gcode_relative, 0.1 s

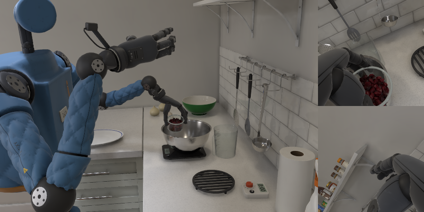R 430 -177 647, 22 96 16, 97 -23 6, 96, tips 17 -13 122, 29 106 124, 6 107 125, -18 107 121. L 532 278 217, 3 -19 -98, -98 -20 1, 73, tips 16 -6 124, 28 -96 125, 6 -95 124, -17 -92 121. Camera 418 -1027 702, 3 96 -29, 100 -5 -5

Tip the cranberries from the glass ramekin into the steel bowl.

T2 G91 G1 X6.8 Y22.1 Z0.9 A2.3 B0.0 C-0.7 S58.3
